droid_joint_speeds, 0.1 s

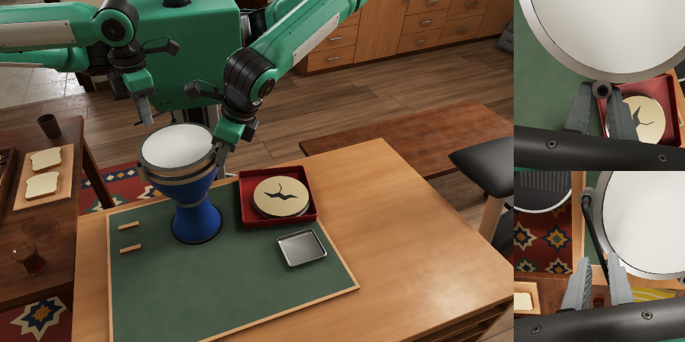R joints 123 38 -94 123 -60 89 -26, 410 -101 319, 0 0 -100, 94 34 0, 17. L joints 129 24 -123 100 -38 64 115, 532 50 270, -16 -30 -94, -88 47 0, 18. Torso joints 564. Base. Camera 1113 7 753, -72 14 -68, 23 97 -4

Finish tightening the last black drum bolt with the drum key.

[0.00, -0.18, 0.04, -0.02, 0.03, -0.06, 0.16, 0.84, 0.00, -0.01, 0.00, 0.00, 0.00, 0.00, 0.00, 1.00, 0.000, 0.000, 0.000, 0.00]
